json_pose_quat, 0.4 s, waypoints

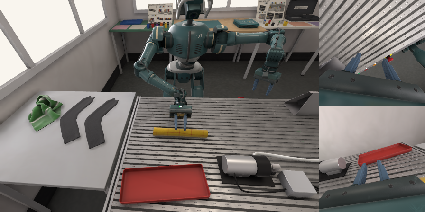R 705 -55 96, 99 -1 -15, -1 -100 -1, 30. L 417 412 115, 6 5 -100, -74 -66 -8, 62. Base. Camera 1173 -95 646, -74 -9 -66, -9 100 -4
{"right": {"position": [0.705, -0.055, 0.096], "rotation": [0.001, -0.757, 0.006, -0.653], "gripper": 0.030}, "left": {"position": [0.417, 0.412, 0.115], "rotation": [0.037, -0.912, 0.409, -0.018], "gripper": 0.062}, "base": [0.000, 0.000, 0.000]}

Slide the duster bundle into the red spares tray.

{"right": {"position": [0.699, -0.056, 0.107], "rotation": [0.000, -0.757, 0.006, -0.653]}}
